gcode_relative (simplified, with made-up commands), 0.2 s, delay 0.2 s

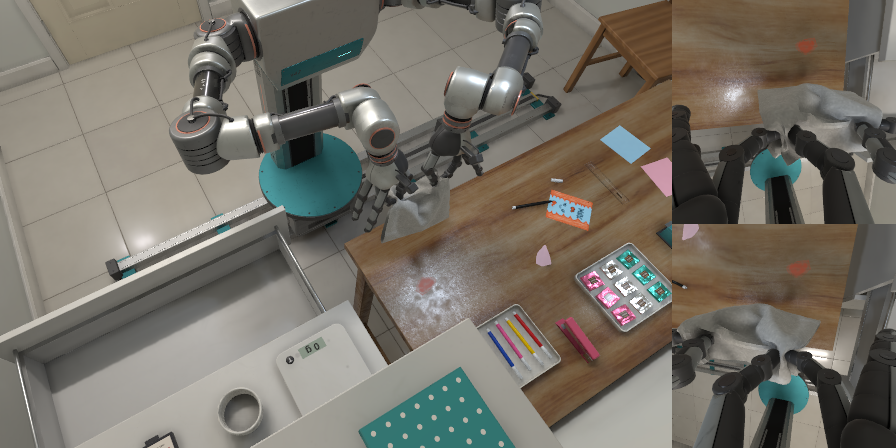R 615 -84 950, 19 19 -96, 16 -97 -16, 1, tips 0 -12 145, 23 100 132, 0 6 148, -23 99 132. L 621 37 948, 19 -19 -96, -13 -98 17, 2, tips 0 12 146, 23 -100 131, 0 -8 145, -23 -100 131. Base. Camera 1044 -497 1857, -42 25 -87, 50 86 1

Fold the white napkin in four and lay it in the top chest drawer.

T1 G91 G1 X0.0 Y0.0 Z0.0 A0.0 B0.0 C0.0 S0.1
T2 G91 G1 X0.0 Y0.0 Z0.0 A0.0 B0.0 C0.0 S0.0
M100 (base) -0.3 -16.1 0.0
